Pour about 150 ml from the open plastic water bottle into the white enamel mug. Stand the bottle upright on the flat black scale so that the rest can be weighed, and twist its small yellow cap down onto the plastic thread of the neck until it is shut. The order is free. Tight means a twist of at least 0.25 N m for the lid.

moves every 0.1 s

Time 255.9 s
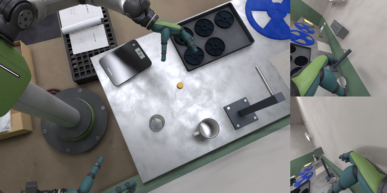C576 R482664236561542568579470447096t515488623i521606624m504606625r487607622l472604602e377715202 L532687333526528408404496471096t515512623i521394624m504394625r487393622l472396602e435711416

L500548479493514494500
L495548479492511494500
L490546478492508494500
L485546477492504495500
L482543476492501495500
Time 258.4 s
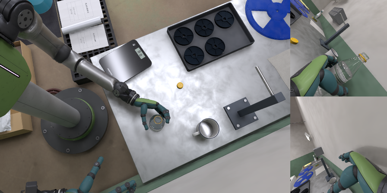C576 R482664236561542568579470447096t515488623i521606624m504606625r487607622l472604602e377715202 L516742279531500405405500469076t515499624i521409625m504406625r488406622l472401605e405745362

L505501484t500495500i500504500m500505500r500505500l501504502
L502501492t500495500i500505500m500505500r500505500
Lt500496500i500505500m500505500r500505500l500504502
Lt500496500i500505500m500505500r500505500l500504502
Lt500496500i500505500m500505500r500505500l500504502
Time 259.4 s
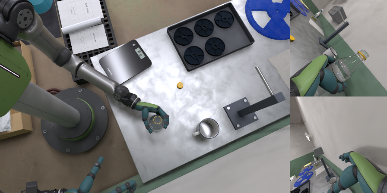C576 R482664236561542568579470447096t515488623i521606624m504606625r487607622l472604602e377715202 L517742276532500405405500468049t515486624i521423626m504421625r488421622l473407608e406745357

Lt500496500i500499500m500505500r500505500
Lt500496500m500505500r500501500
Lt500501500m500505500
Lt500494499i500504499m500502499r500501500l500501500
Lt501477495i500513498m500505498r500503499l500502501
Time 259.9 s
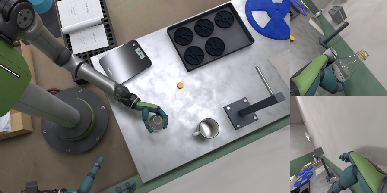C576 R482664236561542568579470447096t515488623i521606624m504606625r487607622l472604602e377715202 L517742276532500405405500468045t515484624i521423625m504426626r488423622l473408608e406745357

Lt503463489i500519496m500509497r500505499l500503501
Lt503462488i499519496m500510497r500506499
Lt503464487i499521495m500513496r500507499l500503501
Lt502465488
L500499501r501507499
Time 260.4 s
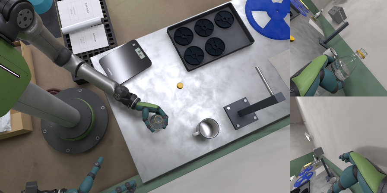C576 R482664236561542568579470447096t515488623i521606624m504606625r487607622l472604602e377715202 L517742276532500405405500468036t516478623i520426624m504427625r487425621l473411609e406745357

L500491503
L500482505500500501500
L507474503498502504500e497500481
L515473500497504509500e511498482
L524481494497507513500e529496491
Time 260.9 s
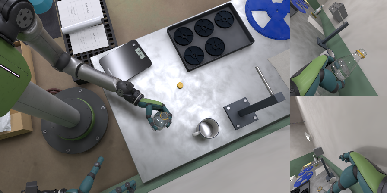C576 R482664236561542568579470447096t515488623i521606624m504606625r487607622l472604602e377715202 L521732277527500404404490473036t516478623i520426624m504428625r488425621l472411609e406745351

L529494489496508515500e543493503
L532500487496508515500e550490511
L531501487496508516500t501466488r500507499l501500500e553485515
L531502488496508516500e552481514
L530503489497507517500e546480505
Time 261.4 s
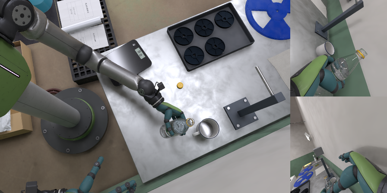C576 R482664236561542568579470447096t515488623i521606624m504606625r487607622l472604602e377715202 L537732270513497401409460490036t515477623i520426624m504427625r487425622l472410609e433738356

L524503491497506517500e533483495
L516504493497504518500e523487491
L508506496497502518500
L504507499497501518500
L501507500498500519500
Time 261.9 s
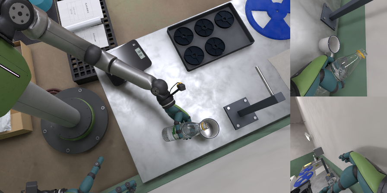C576 R482664236561542568579470447096t515488623i521606624m504606625r487607622l472604602e377715202 L543735268509493401427432498036t515477623i520426624m504427625r487425622l472410609e444732353

L500508500498500519500
L499509499498500518500
L499510499498500518500
L499510500498500518500
L499509500498500518500
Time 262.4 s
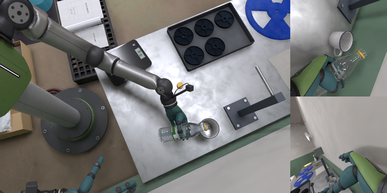C576 R482664236561542568579470447096t515488623i521606624m504606625r487607622l472604602e377715202 L543741267511492401455411502036t515477623i520426624m504427625r487425622l473410609e447730350

L499507500498500514500
L499504500499501510500t504463486i500522495m501513496r501506499l500502501
L499501500500501506500
L500500500500500502500
hold
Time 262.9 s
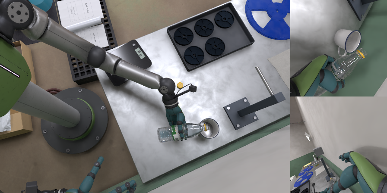C576 R482664236561542568579470447096t515488623i521606624m504606625r487607622l472604602e377715202 L543743267512491401466406504035t516477623i521426625m504427625r488425622l472410609e449728349

hold
hold
hold
hold
hold
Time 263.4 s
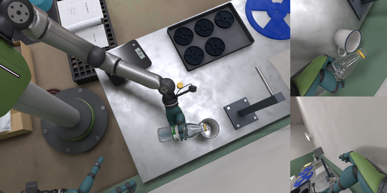C576 R482664236561542568579470447096t515488623i521606624m504606625r487607622l472604602e377715202 L543743267512491401466406504035t516477623i521426625m504427625r488425622l472410609e449728349

hold
hold
hold
L497494502500500505500
L494490504500500508500
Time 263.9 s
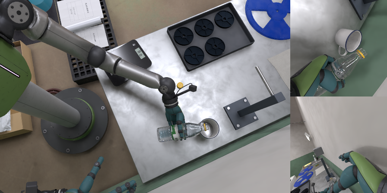C576 R482664236561542568579470447096t515488623i521606624m504606625r487607622l472604602e377715202 L542741268512492401470405504035t516477623i521426625m504427625r488425622l472410609e449728350

L496492504499500509500
L499497501499500508500
L500499500499500505500
hold
hold
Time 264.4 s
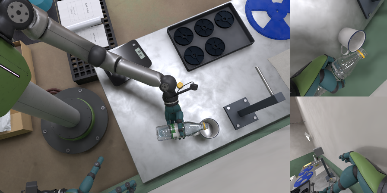C576 R482664236561542568579470447096t515488623i521606624m504606625r487607622l472604602e377715202 L541740269513491401479402506035t516477623i521426625m504427625r488425622l472410609e450728350

hold
L500499499500500501500
hold
hold
L500499500501500501500
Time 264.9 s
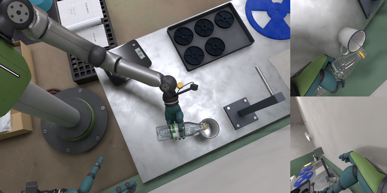C576 R482664236561542568579470447096t515488623i521606624m504606625r487607622l472604602e377715202 L541740268513491401480402506035t516477623i521426625m504427625r488425622l472410609e450728350

hold
L500499500500500501500
hold
L500499500500500501500
hold
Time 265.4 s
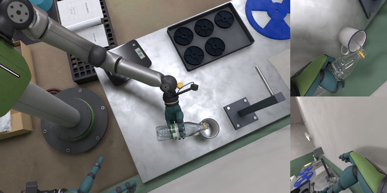C576 R482664236561542568579470447096t515488623i521606624m504606625r487607622l472604602e377715202 L541740268513491401481402506035t516477623i521426625m504427625r488425622l472410609e450727350

L501499500500500501500
hold
L500498500500500501500
hold
L500499500500500501500
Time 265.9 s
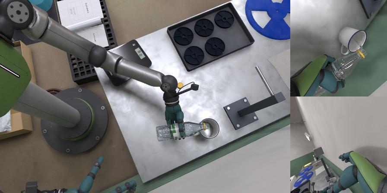C576 R482664236561542568579470447096t515488623i521606624m504606625r487607622l472604602e377715202 L541740268514491401482402506035t516477623i521426625m504427625r488425622l472410609e451727350

hold
L500499500
hold
hold
hold
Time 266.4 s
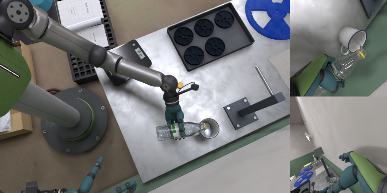C576 R482664236561542568579470447096t515488623i521606624m504606625r487607622l472604602e377715202 L541740268514491401483402506035t516477623i521426625m504427625r488425622l472410609e451727350

hold
hold
L500499500
L500499500500500501500
hold
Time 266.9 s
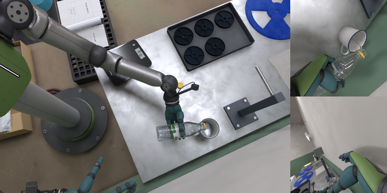C576 R482664236561542568579470447096t515488623i521606624m504606625r487607622l472604602e377715202 L541740268514491401483402507035t516477623i521426625m504427625r488425622l472410609e451727350

L500499500
L500499500501500501500
L500498500
L500498500500500501500
hold
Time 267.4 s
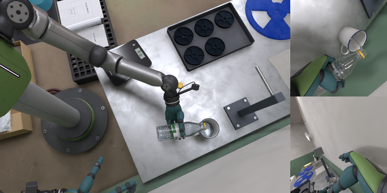C576 R482664236561542568579470447096t515488623i521606624m504606625r487607622l472604602e377715202 L542739268514491401484401506035t516477623i521426625m504427625r488425622l472410609e451727349

hold
hold
L500499500500500501500
L500498500500500502500
L500498500500500502500
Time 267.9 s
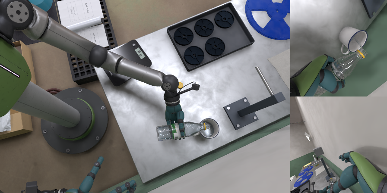C576 R482664236561542568579470447096t515488623i521606624m504606625r487607622l472604602e377715202 L541739268514491401486401507035t516477623i521426625m504427625r488425622l472410609e452727349

hold
L500499500
L500499500500500501500
hold
L500499500
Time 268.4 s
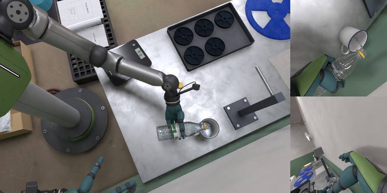C576 R482664236561542568579470447096t515488623i521606624m504606625r487607622l472604602e377715202 L542739268514491401487401507035t517477623i521426625m504427625r488425622l472410609e452726349

hold
hold
L500499500500500501500
hold
L500499500
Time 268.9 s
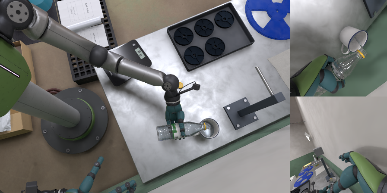C576 R482664236561542568579470447096t515488623i521606624m504606625r487607622l472604602e377715202 L542738268514491401488401507035t517477623i521426625m504427625r488425622l472410609e452726349

hold
hold
L500499500
L500499500500500501500
L500498500
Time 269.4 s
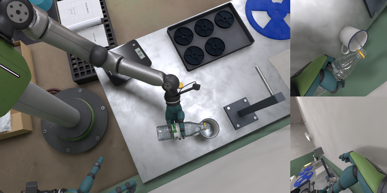C576 R482664236561542568579470447096t515488623i521606624m504606625r487607622l472604602e377715202 L542738268514491401489401507035t517477623i521426625m504427625r488425622l472410609e452726349

L500498500500500501500
hold
L500499500500500501500
hold
L500499500501500501500
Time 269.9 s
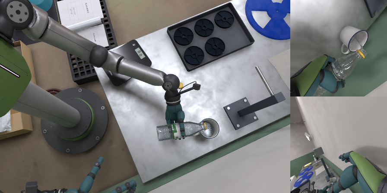C576 R482664236561542568579470447096t515488623i521606624m504606625r487607622l472604602e377715202 L542738268514491401490401508035t517477623i521426625m504427625r488425622l472410609e452726349

hold
L500499500500500501500
L500499500
hold
L500498500
